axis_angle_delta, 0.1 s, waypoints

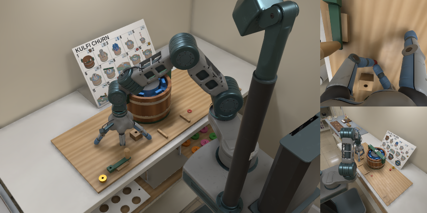R 436 272 26, 0 0 -100, 87 -50 0, 3, tips 0 -11 152, 109 0 150, 0 11 152, -110 0 149. Base. Camera -372 686 1039, 59 -44 -68, -60 -80 0

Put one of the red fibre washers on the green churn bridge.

position: 0.0 0.0 6.0; rotation: 0.00 0.00 1.00 13.9; gripper: 0.0; thumb: 0.0 2.1 -1.5; index: -0.5 0.0 0.3; middle: 0.0 -3.2 -2.6; ring: 0.5 0.0 0.3
base: 0.0 0.0 0.0
